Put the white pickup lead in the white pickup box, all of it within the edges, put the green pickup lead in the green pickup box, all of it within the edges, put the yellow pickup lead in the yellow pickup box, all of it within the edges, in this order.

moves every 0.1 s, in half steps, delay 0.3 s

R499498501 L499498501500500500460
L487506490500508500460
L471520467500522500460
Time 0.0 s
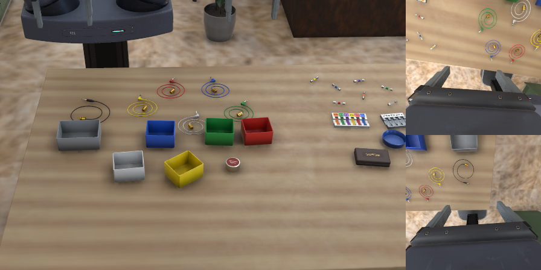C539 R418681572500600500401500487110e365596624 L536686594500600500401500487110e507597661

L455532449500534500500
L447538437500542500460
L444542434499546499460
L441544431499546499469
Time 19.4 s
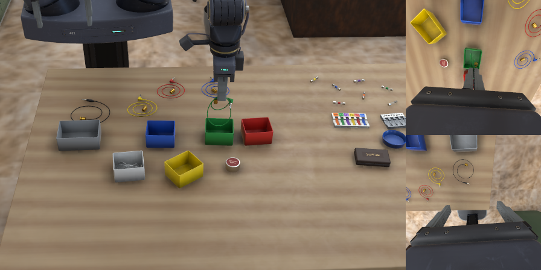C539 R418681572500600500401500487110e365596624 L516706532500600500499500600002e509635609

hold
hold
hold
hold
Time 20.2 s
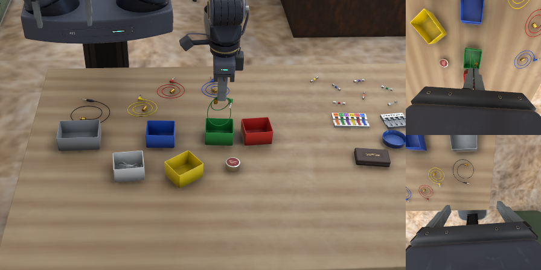C539 R418681572500600500401500487110e365596624 L516706532500600500499500600002e509635609

hold
hold
L500514503500502500500
L500532503
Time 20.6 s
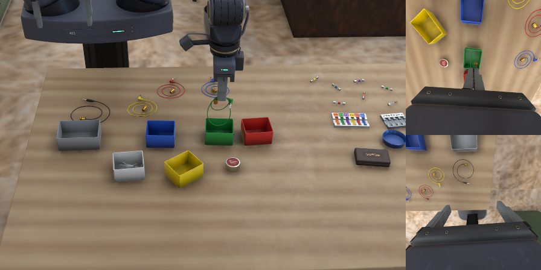C539 R418681572500600500401500487110e365596624 L516706532500600500499500600002e509635609

L500542503501502499500
L499542501
L499540501500502500500e509524494
L499540501
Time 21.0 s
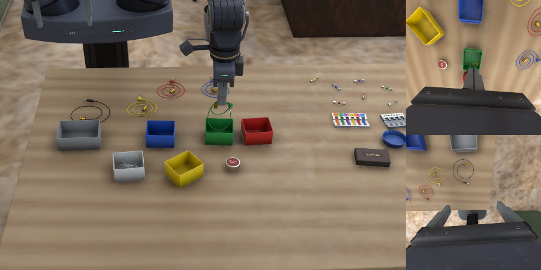C539 R418681572500600500401500487110e365596624 L516710532500600500500500600002e509636609

L499540501
L497542500
L497540497
L499538493
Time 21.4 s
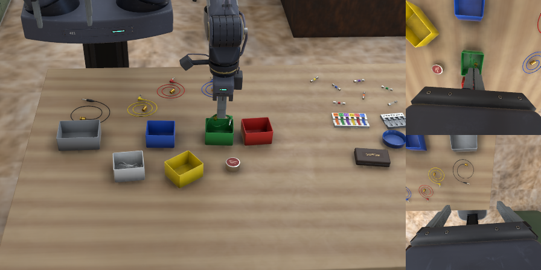C539 R418681572500600500401500487110e365596624 L516720532500600501501499600002e510640608

L503534492
L503532492499502499511
L500518497
L499506501500500500500
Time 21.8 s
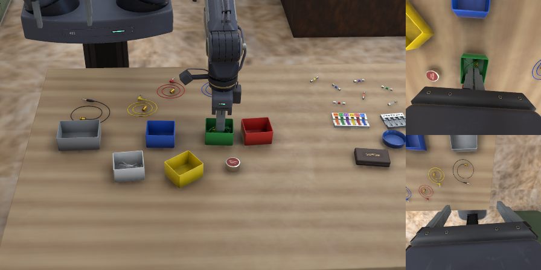C539 R418681572500600500401500487110e365596624 L516730530500600501501499600002e510647605

hold
hold
hold
hold
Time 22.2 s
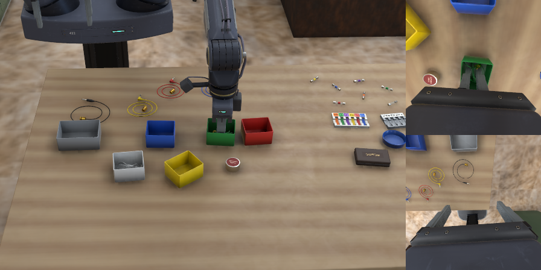C539 R418681572500600500401500487110e365596624 L516733530500600501502499600013e510649604

hold
hold
hold
hold
